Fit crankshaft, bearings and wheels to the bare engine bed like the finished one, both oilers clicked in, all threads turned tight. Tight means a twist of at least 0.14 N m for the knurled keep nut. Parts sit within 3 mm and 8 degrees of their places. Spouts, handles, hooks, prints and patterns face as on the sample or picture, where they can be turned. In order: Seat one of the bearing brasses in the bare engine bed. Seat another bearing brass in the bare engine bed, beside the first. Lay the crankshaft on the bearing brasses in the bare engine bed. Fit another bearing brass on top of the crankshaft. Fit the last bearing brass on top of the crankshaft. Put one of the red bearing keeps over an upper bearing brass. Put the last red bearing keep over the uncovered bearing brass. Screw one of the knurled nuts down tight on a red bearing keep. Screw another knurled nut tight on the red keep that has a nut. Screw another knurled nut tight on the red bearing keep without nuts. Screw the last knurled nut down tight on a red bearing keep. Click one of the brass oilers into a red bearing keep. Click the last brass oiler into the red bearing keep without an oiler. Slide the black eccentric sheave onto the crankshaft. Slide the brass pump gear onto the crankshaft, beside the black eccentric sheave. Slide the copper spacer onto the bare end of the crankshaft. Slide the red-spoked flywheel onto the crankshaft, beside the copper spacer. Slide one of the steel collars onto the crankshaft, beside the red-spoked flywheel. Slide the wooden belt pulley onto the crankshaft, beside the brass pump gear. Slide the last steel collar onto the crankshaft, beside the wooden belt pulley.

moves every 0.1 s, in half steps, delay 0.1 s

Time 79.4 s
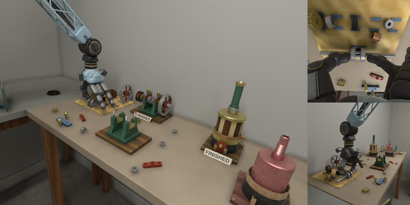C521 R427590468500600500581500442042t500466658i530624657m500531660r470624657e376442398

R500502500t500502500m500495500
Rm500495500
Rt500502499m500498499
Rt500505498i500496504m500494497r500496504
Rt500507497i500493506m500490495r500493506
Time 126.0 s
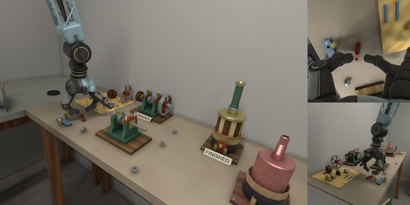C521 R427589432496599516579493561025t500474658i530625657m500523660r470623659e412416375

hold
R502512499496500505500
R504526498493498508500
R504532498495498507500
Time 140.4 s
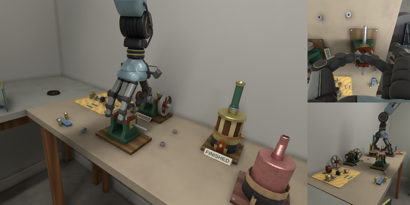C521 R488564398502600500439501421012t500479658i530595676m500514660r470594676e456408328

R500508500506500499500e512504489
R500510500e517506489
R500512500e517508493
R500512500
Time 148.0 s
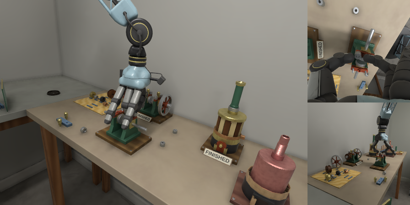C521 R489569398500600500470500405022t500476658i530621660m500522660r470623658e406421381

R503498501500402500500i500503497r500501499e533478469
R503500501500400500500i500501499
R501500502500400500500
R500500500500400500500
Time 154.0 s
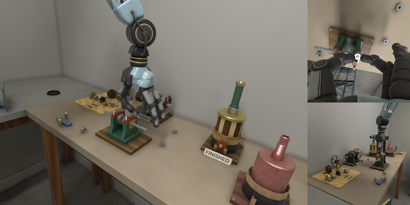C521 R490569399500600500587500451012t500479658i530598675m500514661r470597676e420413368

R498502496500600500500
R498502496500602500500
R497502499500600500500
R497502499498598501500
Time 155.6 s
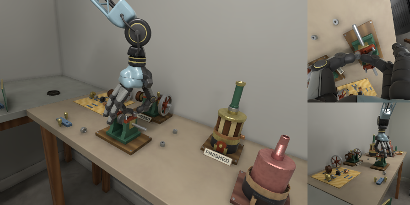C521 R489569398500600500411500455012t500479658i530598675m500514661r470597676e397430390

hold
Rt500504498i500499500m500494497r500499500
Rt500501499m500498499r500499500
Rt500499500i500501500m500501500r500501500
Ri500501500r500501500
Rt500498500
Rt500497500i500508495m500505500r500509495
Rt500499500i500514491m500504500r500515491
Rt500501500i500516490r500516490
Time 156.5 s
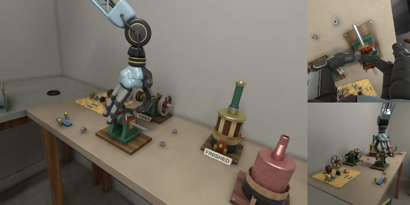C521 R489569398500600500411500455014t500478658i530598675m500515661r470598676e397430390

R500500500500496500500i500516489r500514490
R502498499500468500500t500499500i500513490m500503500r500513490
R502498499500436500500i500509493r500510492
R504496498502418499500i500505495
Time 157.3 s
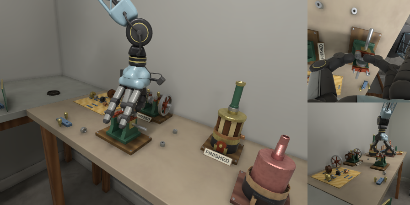C521 R489569398500600500465500406021t500477658i530625657m500521660r470624658e406422382

R502500499500404500500e531478470
R503498501500400500500
R501498502500400500500
R503498501500400500500
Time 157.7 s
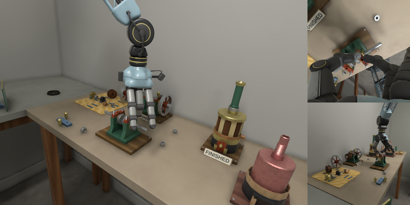C521 R490569398500600500537500407022t500476658i530625657m500522660r470624657e413416375

R501500502500400500500
R501500502500398500500
R500498500501398502500
R500498500501400502500
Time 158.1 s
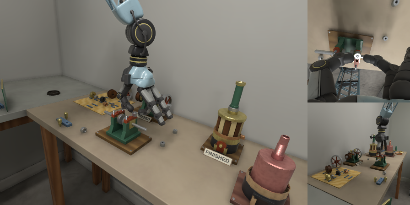C521 R490569398500600499587500450022t500476658i530625657m500522660r470624657e421412367

R501500502500400504500
R500500504499398507500
R501500502497396511500
R498502501495394507500
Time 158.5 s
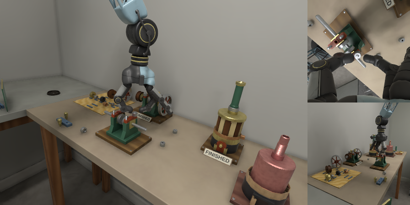C521 R490569399498600499594503534022t500476658i530625657m500522660r470624657e430410360

R499502503496392505500
R496500502500394500500
R497498499506400499500
R496498497509404500500
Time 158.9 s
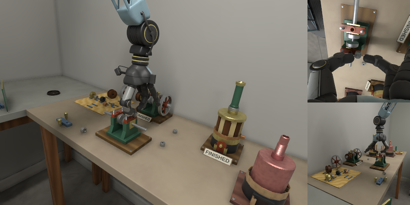C521 R490569399498600494541507591022t500476658i530625657m500522660r470624657e436410356

R497498499509404500500
R497500499507404501500
R498500496504402500500e528496467
R499500498503400501500
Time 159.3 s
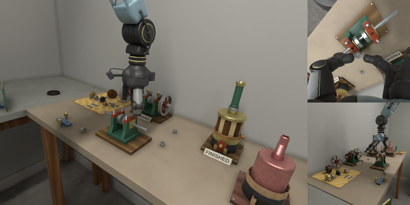C521 R489569399500600499469501595022t500476658i530625657m500522660r470624657e442408347

R499500498500400500500
R499500498500400500500
R499500498500400500500
R498500496498400501500
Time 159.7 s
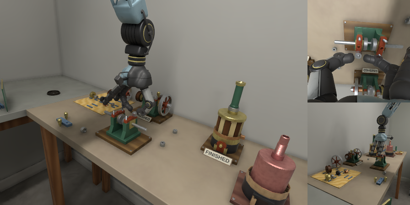C521 R489569399501600500417500556022t500476658i530625657m500522660r470624657e449408340

R500500496498400501500
R501500497500400500500
R501500497500400500500t500503500m500498500
R501502497500400500500t500506500m500495500
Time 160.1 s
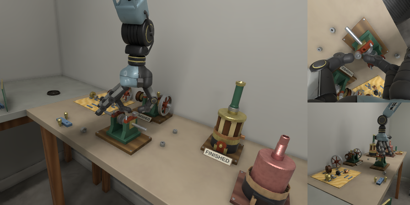C521 R488569398500600500403500474022t500476658i530625657m500522660r470624657e456409334

R502504499501406502500
R500502500501442502500t500501500m500495500
R497502499500480500500t500499499m500495500
Rm500495500
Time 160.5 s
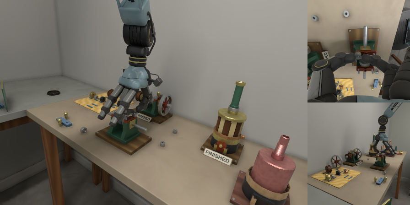C521 R489569398500600500438500422014t500480659i530625657m500517660r470624657e463412327

Rm500495500
R502500499500508500500t500501500m500499500
R500500500500542500500t500503499i500498502m500497498r500498502
R499500503500580500500t500505498i500493506m500494496r500493506e466488530
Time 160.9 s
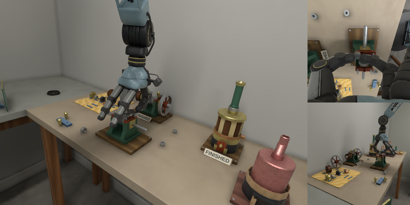C521 R488570398500600500438500421012t500478658i530625657m500513661r470624657e463412328

R499500503500598500500r500493506
R499498503500602500500t500505498i500492506m500493496r500492506
R500500504500602500500i500492506m500492496r500492506
R500500504500602500500i500492506r500492506
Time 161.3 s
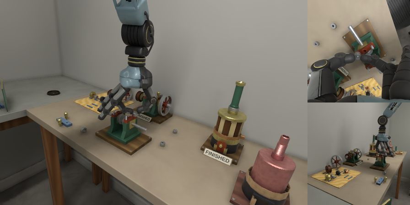C521 R488570398500600500402500478011t500479658i530618663m500514660r470617663e456410334

R502500504500602500500i500492505m500492496r500492505
R502500504500600500500i500492505r500492505
R504500503500600500500i500492505r500492505
R504500503500600500500i500492505r500492505
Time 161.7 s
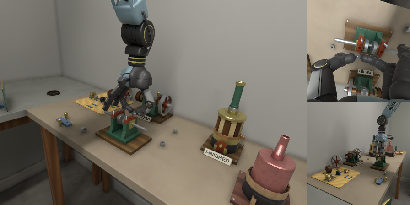C521 R488570399500600500415500552011t500479658i530607670m500514660r470608670e449408341

R504500503500600500500i500493504r500492504
R505500502497600499500e461502541
R505500502495598498500r500496502
R505500502492596498500i500498500r500496502
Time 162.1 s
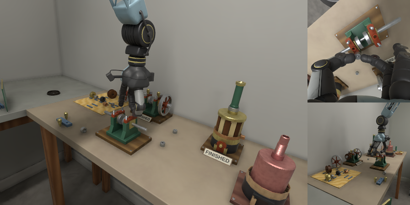C521 R488570399500600499474500596011t500480658i530599675m500514661r470598675e442408348

R507500501489596501500
R506500499490600503500i500498501
R507500496496606500500t500505497i500497501r500499500
R504500495501608497500
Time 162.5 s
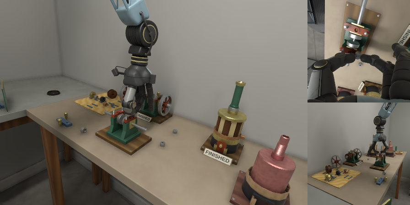C521 R489570400497600494545507589011t500479659i530597675m500514660r470595676e435411357

R503500494505608493500
R502500495504606491500
R502500495502604492500
R500500496502602495500
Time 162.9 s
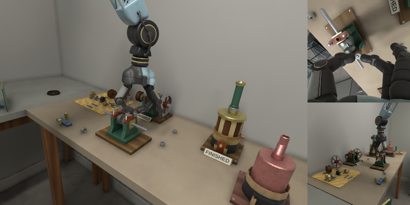C521 R490570399498600499596503528011t500479659i530594676m500514661r470594676e429411361

R501500497499600498500
R500502500499600498500
R500502500499602498500
R499502498500602500500e460520540
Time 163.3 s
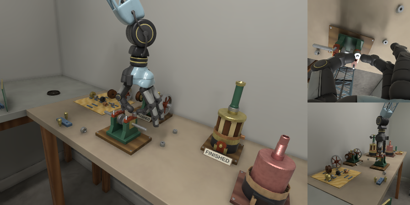C521 R490570398500600500589500454011t500479659i530594676m500514660r470594676e421413367

R499502498500600500500
R499502498498600501500
R497500499498600501500
R497500499500598500500
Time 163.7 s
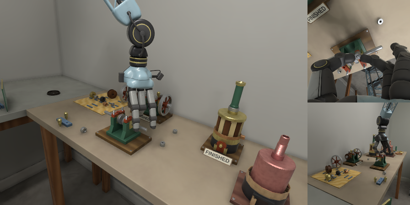C521 R490570398500600500542500409011t500479659i530594676m500514660r470594676e413417375

R497502499500598500500
R498502501499596498500
R498502501497594499500
R498502501500592500500e462536539
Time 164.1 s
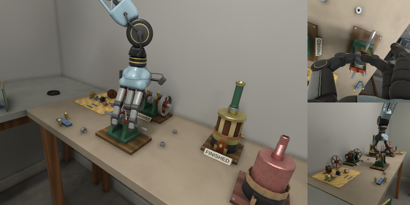C521 R489570398499600501469500405011t500479659i530594676m500514660r470594676e405422383

R499502503500592500500
R499500503500574500500
R500500500500538500500
hold
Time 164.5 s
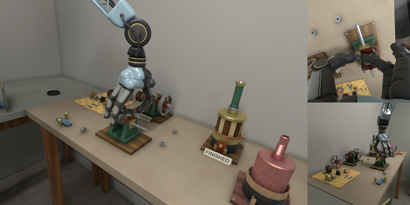C521 R489570398500600500413500450012t500480658i530594676m500515661r470594676e398430390

hold
R502500499498500501500t500504498m500494497
Rt500501499m500497499
R500500500500500500500t500499500m500501500
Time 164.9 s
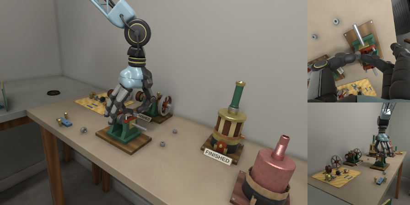C521 R489570398500600500411500455012t500480658i530594676m500515661r470594676e397430391

hold
Rt500498500
Rt500497500i500509496m500504500r500509496
Rt500499500i500516491r500519489
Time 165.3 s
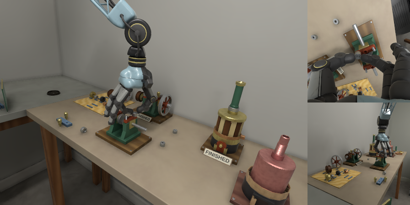C521 R489570398500600500411500455013t500479658i530594676m500515661r470594676e397430391

Rt500501500i500517491r500520489
R500500500500496500500i500516490r500518488
R502498499500464500500t500498500i500513491m500504499r500512491
R501496497500428500500i500511491
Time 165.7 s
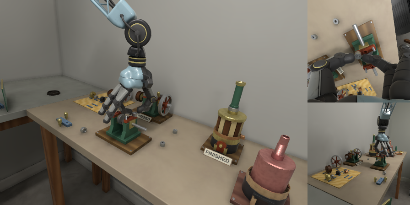C521 R489570398500600500411500454017t500478658i530613667m500519661r470617664e397430391

R501496497500412500500i500508494r500506494
R502498499500408500500i500505496r500505496
R503498501500406500500r500505496
R502498499500406500500r500505496e532472467
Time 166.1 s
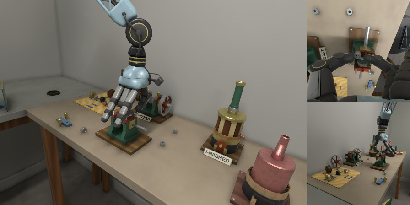C521 R489569398500600500454500411023t500476658i530624657m500522660r470619662e404423384

R502498499500404500500r500504496
R500500500500404500500
R503500501501404502500r500503497
R503504501501404502500
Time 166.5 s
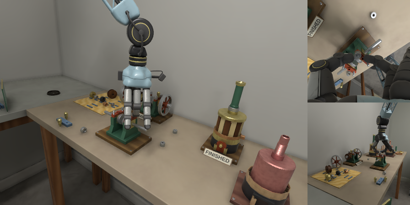C521 R489569398500600499515499401023t500476658i530625657m500522660r470622659e411417376

R503508501502404499500t500501500r500503497
R501512502502402499500t500504500m500496500
R500512500500402500500t500505500m500495500
R501510502500426500500t500501500
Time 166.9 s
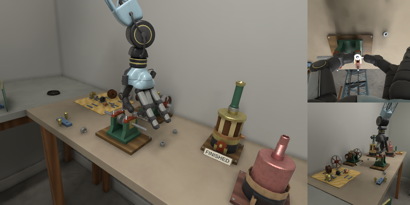C521 R490571398500600500583500444022t500477658i530625657m500522660r470621660e420414369

R502506499500466500500t500499500m500495500r500504496
Rm500495500
Rm500495500
Rt500503499i500499501m500494497r500504497
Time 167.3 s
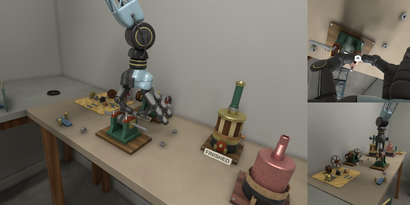C521 R490572399500600500597500475015t500477657i530625657m500516660r470620661e424413367

Rt500511495i500496503m500484490r500501499
Rt500517491i500492506m500475482r500497503
Rt500518491i500493506m500474482r500492506
Rt500519491i500492506m500473482r500492506
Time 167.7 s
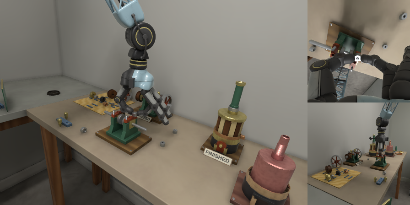C521 R490572399500600500597500475013t500478656i530620661m500515659r470620661e424413366

Ri500492506r500492506
Ri500492506m500472481r500492505
Ri500492505r500492505
R501504497500516500500i500492505r500492505
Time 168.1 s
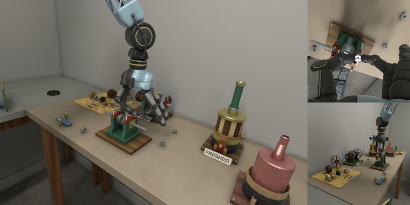C521 R490572399500600500597500475012t500479657i530611668m500515660r470610668e424413366

R500504496500536500500i500495503r500492505e484510517
R500504496500548500500i500495503
R500504496500552500500
R500504496500554500500
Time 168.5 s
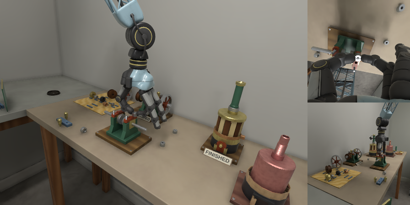C521 R490572399500600500590500456012t500479657i530604672m500515660r470601674e422414369

R500504496498554501500
R500504496498554501500
R500504496500554500500
R498504496500554500500
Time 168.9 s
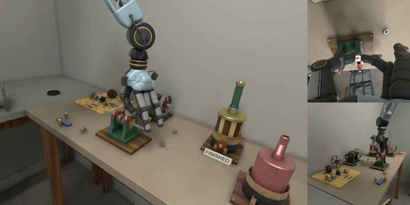C521 R490572399499600500567500426012t500479657i530601674m500515660r470600675e418416372

R498504496500554500500
R498504496497554499500
R498504496498556501500
R498504496500556500500
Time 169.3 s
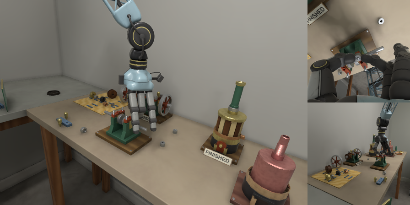C521 R490572398500600500535500406012t500479657i530601674m500515660r470600675e414418376

R498504496500554500500
R496506497500554500500
R496506497498554501500
R497504499498542501500e478520526
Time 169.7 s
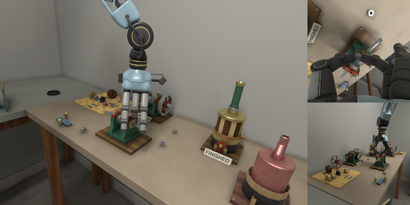C521 R490572398500600501498501400012t500479657i530601674m500515660r470600675e410420379

hold
hold
R502500499500500500500
hold
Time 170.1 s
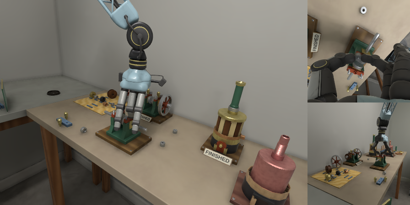C521 R489572398499600500481500402012t500480657i530601674m500515660r470600675e408422382

hold
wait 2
R500500500500500500500
hold
hold
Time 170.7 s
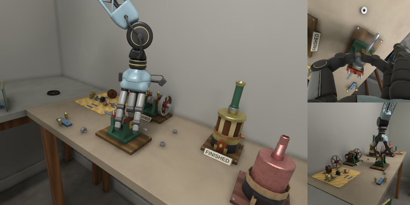C521 R489571398500600500483500401012t500480657i530601674m500515660r470600675e408422382

hold
Rt500512494m500480488
Rt500503499m500495498
Rt500499500m500500501
Rm500501500
Rt500499500
Rt500499500m500501499
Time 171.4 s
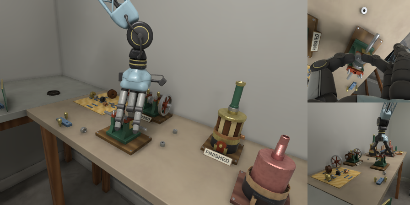C521 R489571398500600500483500401015t500478657i530601674m500517660r470600675e408422382

Rt500497500m500502500
Rm500502500
R500498500500492500500t500496500m500502500
R501490497500456500500i500509495m500506500r500509494
R501484497500420500500t500499501i500514491m500505500r500514491
R502488499500404500500t500501501m500503500r500515490
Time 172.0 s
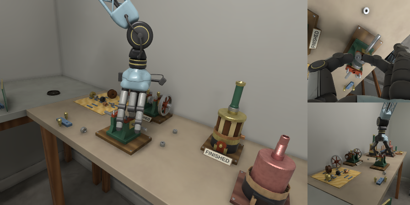C521 R489571398499600500489500401020t500475657i530601674m500519660r470600675e409420380

R503498501500400500500i500506495r500516489
R501506502500402500500i500513490m500499500r500512491
R503510501500402500500t500503500m500498500r500509493
R501512502502402499500t500505500m500495500
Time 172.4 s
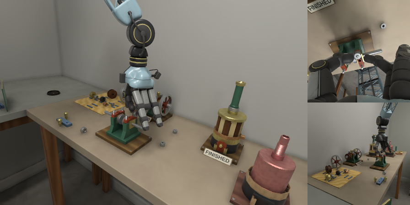C521 R490570398500600499564500423024t500475658i530613667m500523660r470620661e417415372

R501512502500410500500m500495500
R500508500500446500500t500499500m500495500
Ri500502498m500495500
Rm500499500
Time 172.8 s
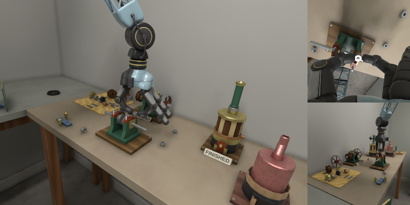C521 R490572399500600499597500474016t500478657i530623658m500518660r470624658e423413367

Rt500507497i500499500m500489494r500499501
Rt500514493i500496503m500479487r500496504
Rt500519490i500493505m500473482r500492507
Rt500517491i500494505r500491507
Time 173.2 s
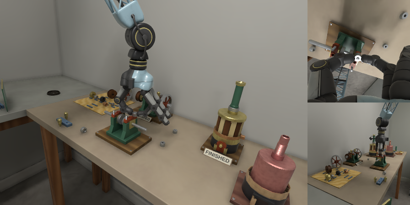C521 R490572399500600500597500475013t500479656i530618662m500515659r470622659e424413367

Rt500518491i500496503m500473482r500492506
Ri500498501r500492506
Ri500498501r500492505
Rm500472482
